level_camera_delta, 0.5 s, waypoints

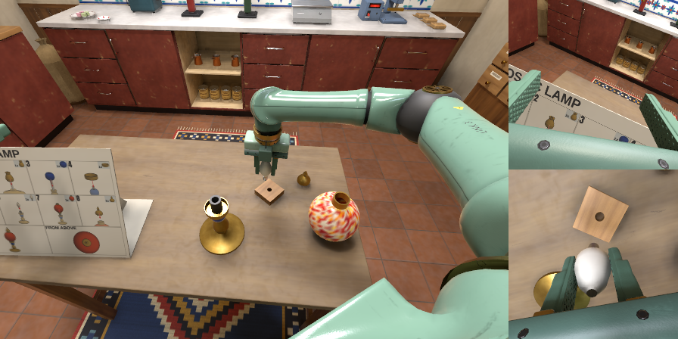R 32 481 442, 0 100 0, 99 0 -13, 34. L -524 261 318, -28 25 93, 96 -1 29, 110. Base. Camera 618, 0 74 68, 100 0 0

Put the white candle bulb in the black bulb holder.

R476462474500430500497 L500500500 B500500500
